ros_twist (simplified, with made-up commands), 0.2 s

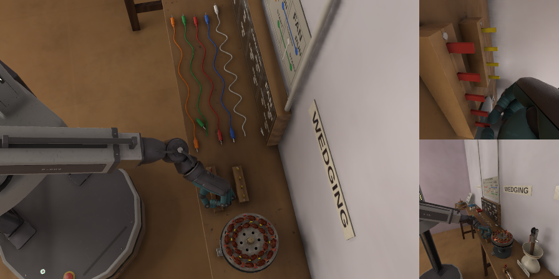R 548 334 40, 53 -53 -66, 74 66 7, 0, tips 18 36 104, 19 59 104, 6 36 87, -9 32 78, -19 32 70. Base. Camera 694 116 1342, -22 27 -94, 77 64 0

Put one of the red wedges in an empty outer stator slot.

twist: {linear: {x: -0.001, y: 0.000, z: -0.011}, angular: {x: 0.00, y: 0.00, z: 0.00}}
gripper: {position: 0.000}
thumb: {thumb_x: 0.000, thumb_y: 0.000, thumb_z: 0.000}
index: {index_x: 0.000, index_y: 0.000, index_z: 0.000}
middle: {middle_x: 0.000, middle_y: 0.000, middle_z: 0.000}
ring: {ring_x: 0.000, ring_y: 0.000, ring_z: 0.000}
little: {little_x: 0.000, little_y: 0.000, little_z: 0.000}
cmd_vel: {linear: {x: 0.000, y: 0.000}, angular: {z: 0.00}}
